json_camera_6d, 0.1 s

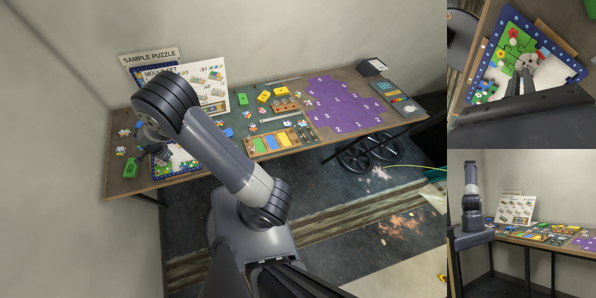R -292 57 759, 1 47 88, -91 -36 20, 10. Base. Camera 732, 0 -47 -88
{"arm": {"position": [-0.292, 0.057, 0.759], "rotation": [-0.410, 0.807, -0.425, -0.912, -0.359, 0.198], "gripper": 0.010}, "base": [0.000, 0.000, 0.000]}

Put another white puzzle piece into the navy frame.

{"arm": {"position": [-0.292, 0.058, 0.759], "rotation": [-0.410, 0.810, -0.419, -0.912, -0.360, 0.196], "gripper": 0.026}, "base": [0.000, 0.000, 0.000]}
